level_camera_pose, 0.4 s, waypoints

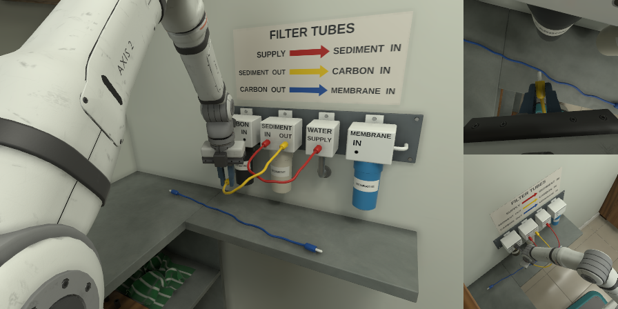R -35 355 734, 4 98 18, 98 0 -21, 14. Camera 483, -2 35 94, 100 6 0
R491589434504598518598500479014

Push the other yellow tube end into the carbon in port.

R495568432517592535589500455000
